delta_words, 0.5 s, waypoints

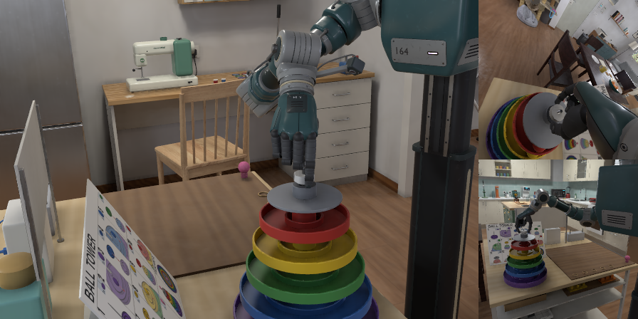R 100 319 832, 1 100 0, -14 0 -99, 23, tips 10 21 124, 20 73 125, 6 45 69, -10 42 63, -21 40 57. Base. Camera 616, -1 33 95, 100 5 0

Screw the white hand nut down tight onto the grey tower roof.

R right 0 close 23t494520499i508480498m500500499r500500500l500500500 B500500500
